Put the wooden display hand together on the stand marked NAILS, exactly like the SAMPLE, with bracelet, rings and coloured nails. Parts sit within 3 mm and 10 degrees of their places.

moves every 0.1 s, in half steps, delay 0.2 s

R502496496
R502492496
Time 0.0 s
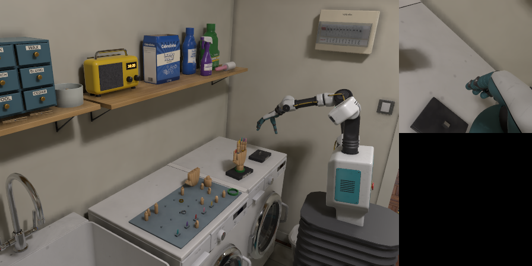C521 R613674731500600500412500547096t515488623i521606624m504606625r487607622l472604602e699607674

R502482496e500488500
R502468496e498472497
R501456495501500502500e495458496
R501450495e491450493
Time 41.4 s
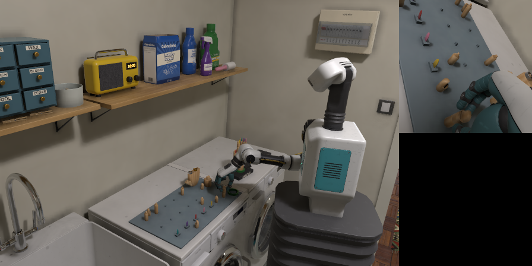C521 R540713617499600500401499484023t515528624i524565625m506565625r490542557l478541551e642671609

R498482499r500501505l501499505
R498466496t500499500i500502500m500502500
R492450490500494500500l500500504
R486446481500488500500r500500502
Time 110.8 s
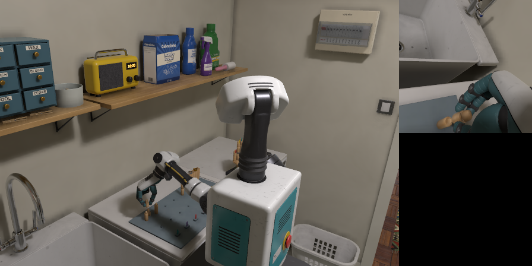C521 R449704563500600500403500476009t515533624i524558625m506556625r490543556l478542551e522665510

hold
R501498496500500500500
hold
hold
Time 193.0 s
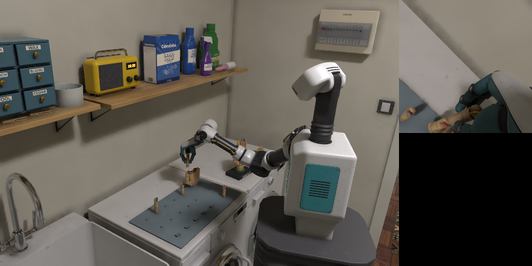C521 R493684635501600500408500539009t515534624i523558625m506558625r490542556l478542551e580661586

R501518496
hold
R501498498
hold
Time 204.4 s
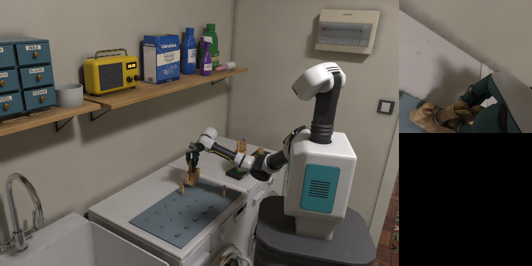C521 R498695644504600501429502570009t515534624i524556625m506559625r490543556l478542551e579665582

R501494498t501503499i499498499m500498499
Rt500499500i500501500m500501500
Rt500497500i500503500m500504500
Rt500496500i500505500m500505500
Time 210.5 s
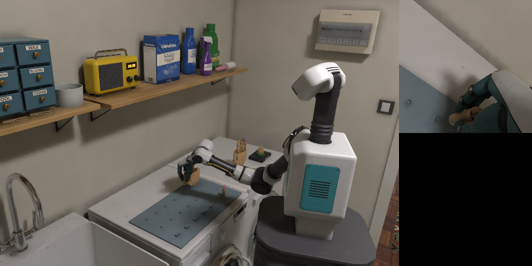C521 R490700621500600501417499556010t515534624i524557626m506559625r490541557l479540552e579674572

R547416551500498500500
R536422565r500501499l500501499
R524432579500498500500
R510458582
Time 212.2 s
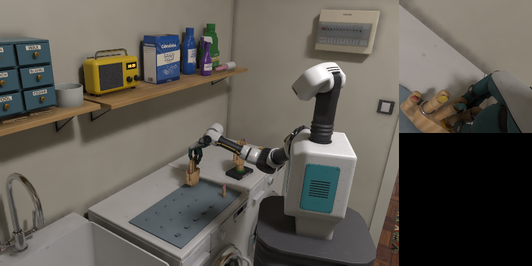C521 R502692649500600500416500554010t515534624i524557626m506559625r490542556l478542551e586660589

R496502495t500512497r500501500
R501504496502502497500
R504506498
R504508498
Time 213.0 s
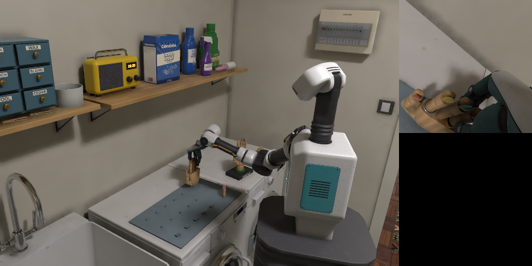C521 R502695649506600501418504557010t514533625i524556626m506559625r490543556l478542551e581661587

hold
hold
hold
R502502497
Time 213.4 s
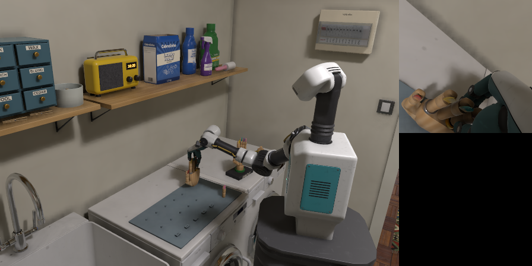C521 R501695649506600502418504557009t514533625i523555625m506558625r490543556l478542551e581661587

R502498497
R501492498
R502486497
R502480497
R502478497
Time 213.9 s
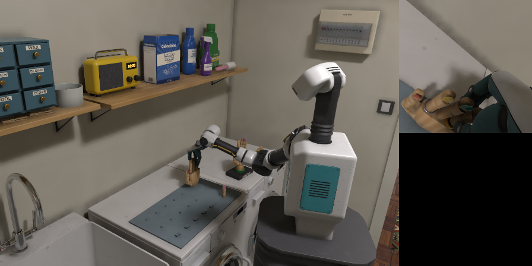C521 R502695649506600501418505557009t514533625i523555625m506559625r490543556l478542551e581661587

R501480496
R501484496
R501490498i499495498
R501498498
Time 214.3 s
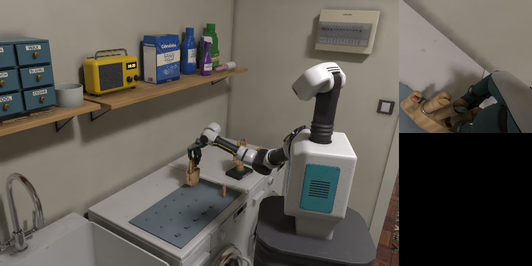C521 R502692649506600501418505557009t514533625i523555625m506559625r490543556l478542551e581660588

R501502498
R502502497
hold
hold
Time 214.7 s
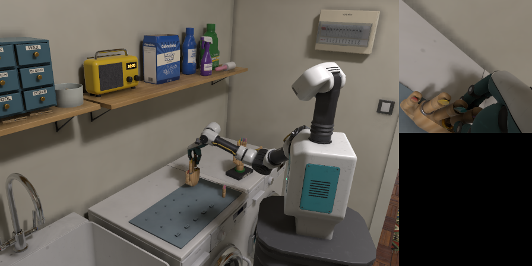C521 R502692649506600501418504557009t514533624i523555625m506559625r490543556l478542551e581660588

hold
R501500498499504502500
R499504497497506501500
R499508497
R499508497
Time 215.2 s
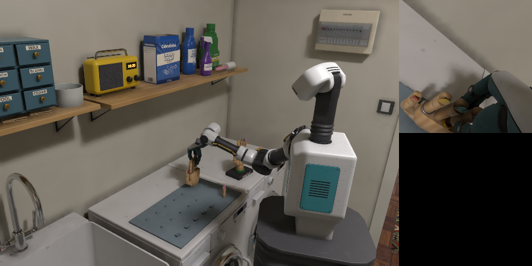C521 R502692649506600501418504558009t514533624i523555625m506559625r490543556l478542551e581661588

R502510497
R502510497
R502508497
R502512497
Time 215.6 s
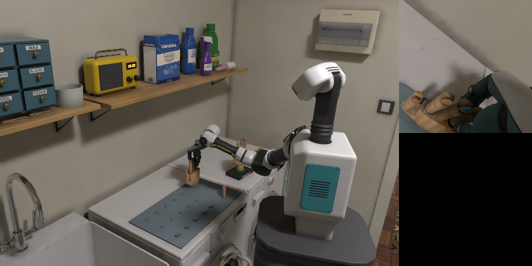C521 R501695649506600500419505559009t514533624i523555625m506559625r490543556l478542551e581661587

R502512497500500500500
hold
Rt499514495i500498499m499493497
hold
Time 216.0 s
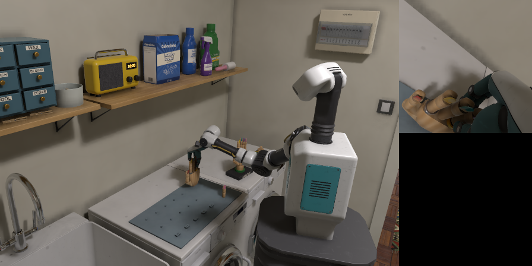C521 R501696649505600500419504559009t515533625i523554625m506559625r490543556l478542551e581662586

hold
hold
hold
R501498498
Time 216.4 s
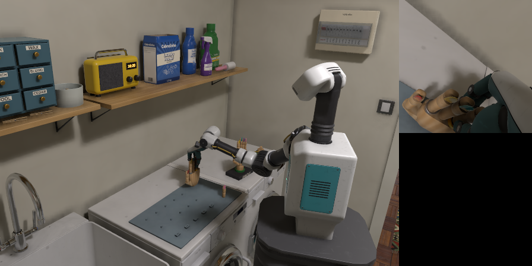C521 R501696649505600500419504559008t515534624i524554624m505559625r490543556l478542551e581662586

R501494498
R501490498t498512496m500491496
R502486497
R502480497
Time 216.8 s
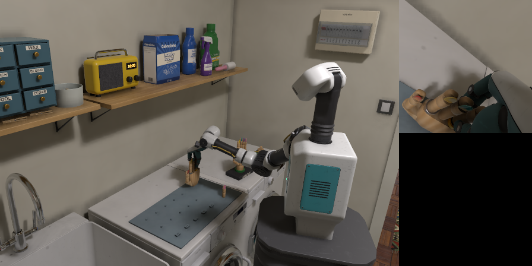C521 R501696649506600500419505559008t515534624i524554624m505559625r490543556l478542551e581662586

R502478497t498510497i499499500m500492496
R499480497t498507498i499500500m501493497
R501486498
R502494497t498508498i500499500
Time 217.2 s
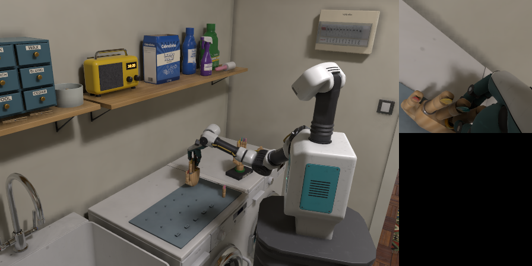C521 R501694649506600500419505559008t515534624i524554625m505560625r490543556l478542551e581661587

R502500497
R502502497
R502500497
hold
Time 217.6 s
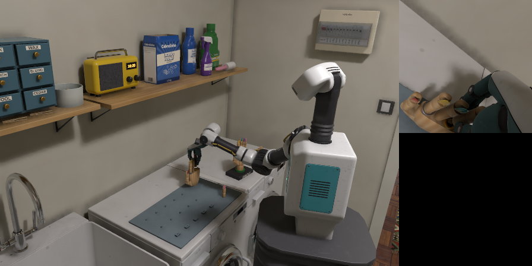C521 R501693649506600500419505559009t513533624i523554625m507560625r490543556l478542551e581661587

hold
R499496497
hold
Rt500509497i500501500
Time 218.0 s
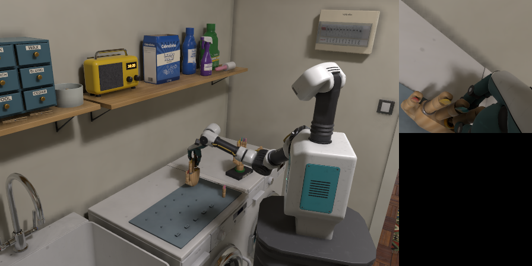C521 R502693649506600500419505559009t513533624i523554625m507560625r490543556l478542551e581661587

hold
hold
hold
hold
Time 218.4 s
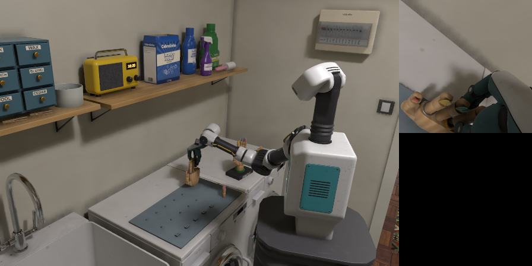C521 R501693649506600500419505559009t513533624i523555625m507560625r490543556l478542551e581661587

R503500495504496505500
R504502491507490507500
R503502492t501509498i500499500
R502502497
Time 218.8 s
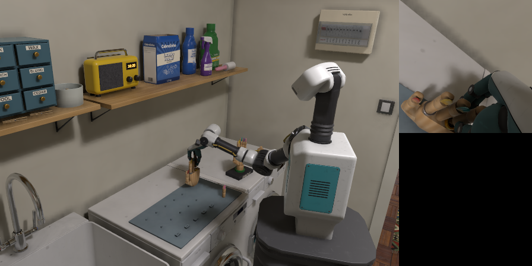C521 R501694648504600502418502557010t513533624i523555625m507560625r490543556l478542551e582661587

R501506496499500502500
R501510496
R501510498m499492496
R501510498
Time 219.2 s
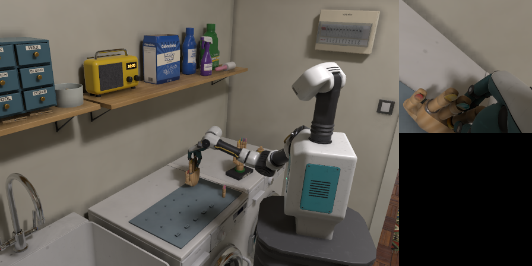C521 R501696648502600503417500555009t514533624i524555625m507560625r490543556l478542551e585662587

hold
hold
hold
hold
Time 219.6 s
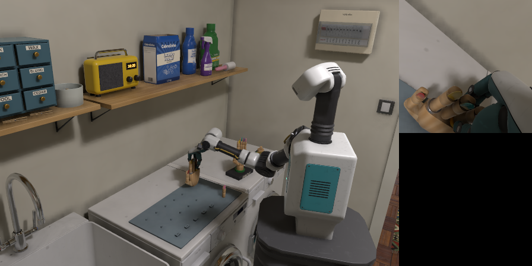C521 R501698648502600503417500555009t515533624i524555625m506559625r490543556l478542551e585663587

Rt499507498m500495498
R501494496t500502499m500498499
Rt500499500i500501500m500501500
Rt500497500i500504500m500503500
Rt500495500i500506500m500505500
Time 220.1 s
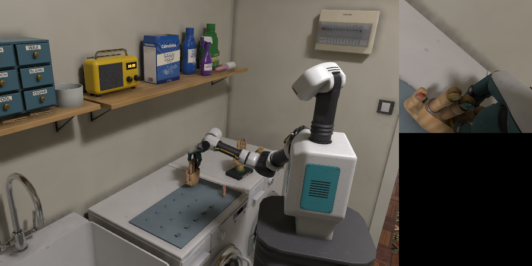C521 R501697648502600503417500555010t515532624i524555625m506560625r490543556l478542551e585663587

Rt500493500i500511500m500508500r500498503l500498504
Rt500496500i500508500m500504500r500497504l500499503
Rr500500505l501498506
Rr500499503l501500503
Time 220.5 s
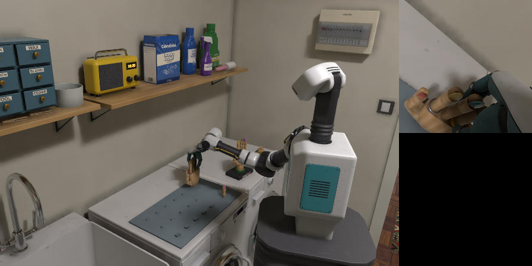C521 R501697648502600503417500555024t515526625i524564625m506567625r490542558l478541553e585663587

Rr500500502l500500503
R501484498r500500502l500500502
R501464498r500500503
R501434498m500500501r500500502
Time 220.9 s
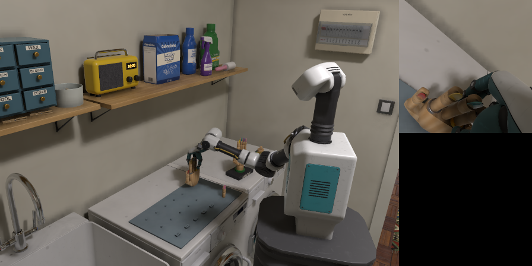C521 R501697648502600503417500555026t515526624i524567625m506567625r490541562l478540557e585663587

R502406497r500500502l501500501
R504408493500512500500t500499500i500502500m500502500r500500502
R508432491500532500500
R518460484500548500500l500499501
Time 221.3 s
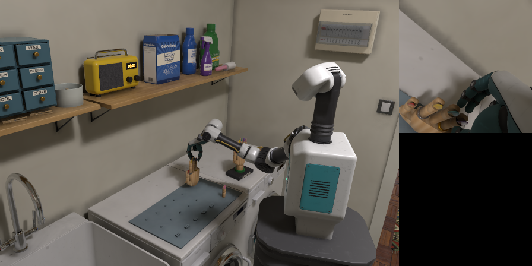C521 R501683648502600503417500556027t515526624i524567625m506567626r490541565l479540559e585659590

R530476474500554500500
R542488463500552500500
R553496454500548500500
R565504447498544499500
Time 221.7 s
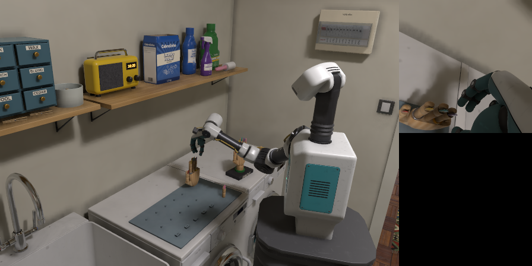C521 R506675644502600502441500580029t515525624i524569625m506569625r490541566l479539560e584660589

R573512443497538501500
R575522440499532502500
R574530437499526502500
R570538439497520501500
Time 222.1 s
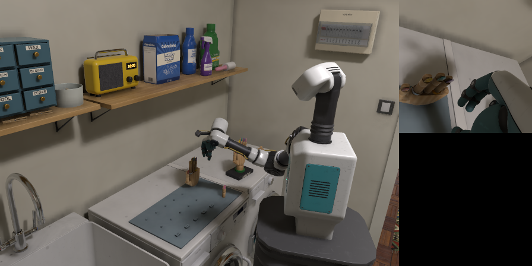C521 R519677633501600501468499595029t515525624i524569625m506569625r490541566l479539560e596663589

R565544443498514499500
R558558450498510499500
R549572456497506501500
R535572466497504501500
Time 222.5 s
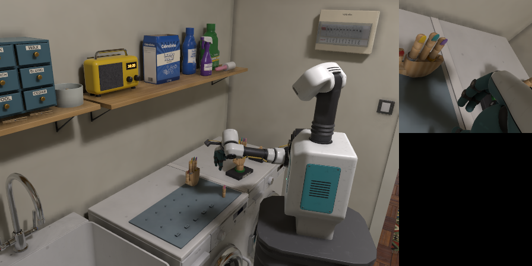C521 R534686622500600501481499598029t515525624i524569625m506569625r490541566l479539560e616656593

R516556480498502499500
R504534491
R498514496
hold
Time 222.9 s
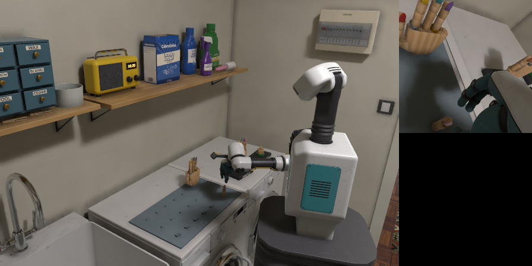C521 R540699616500600500484500599029t515525624i524569625m506569625r490541566l479539560e625659588

R498500499
hold
hold
hold
hold
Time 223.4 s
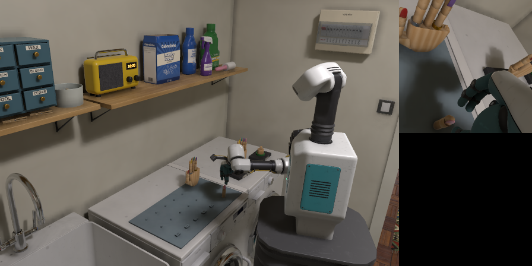C521 R540701616500600500483500599029t515525624i524569625m506569625r490541566l479539560e625662586

hold
R495500497
R494500498
hold
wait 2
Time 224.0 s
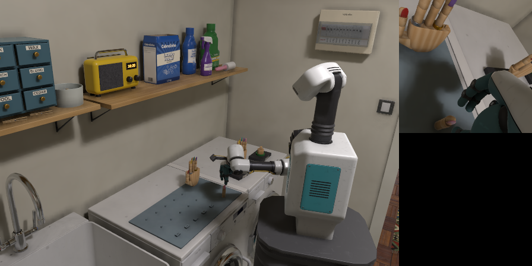C521 R540701616500600500484500599029t515525624i524569625m506569625r490541566l479539560e624663585

R498506499500506500500
R498518499500510500500
R498540499500508500500
R499556497
R499562497
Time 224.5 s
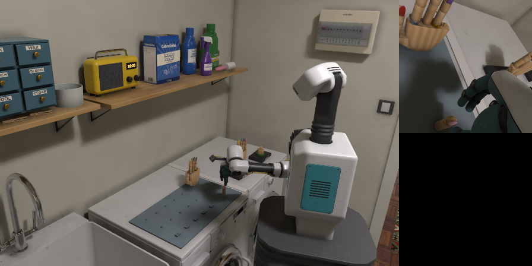C521 R540703617500600500487500599029t515525624i524569625m506569625r490541566l479539560e623667582

R499556497t500506500i500496500m500495500
R499544497
R499530497t500505500i500496500m500495500
R498514499t500505500i500495500m500495500
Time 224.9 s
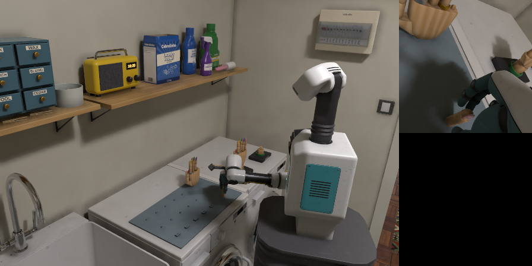C521 R540715617500600500488500599027t515526625i524568625m506568625r490541566l479539560e621676572

Rt500504500m500495500
Rt500505500i500495500m500495500
Rt500500499i500495500m499500500
Ri500495500m500501500
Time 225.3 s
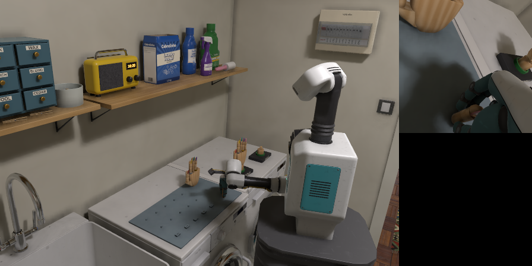C521 R540720617500600500488500599014t515533625i524562625m506561625r490541566l479539560e621678569

Rt500504499i500499500m500498499
Rt501511498i499498499m500495499r500500498l500501498
Rm500495498r500500497l501500497
R500498500t501511497i499496498m500495498r500500497l501501497
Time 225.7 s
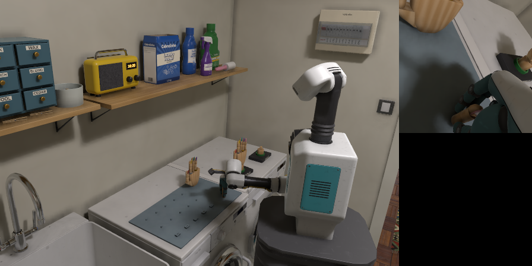C521 R540720617500600500488500599012t515533624i524559626m506560625r490541566l479539560e621678570

Ri499495498m500494498r500500497l501501497
Rr500500497
Rm500494497r500500497l500500498
Rt501511497r500500497l500500498
